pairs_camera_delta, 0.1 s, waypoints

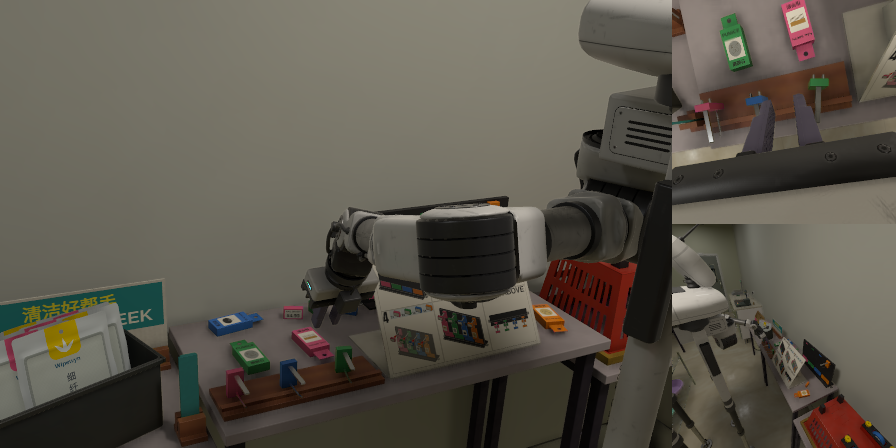R -17 159 1196, -25 66 71, 90 -12 42, 23. Base. Camera 702, 4 -94 -34

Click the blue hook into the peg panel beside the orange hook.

position x=-39 y=+56 z=-26 rotation rx=+0.6 ry=+0.4 rz=+0.6 | base forward=+0 left=+0 turn_left=+0.0
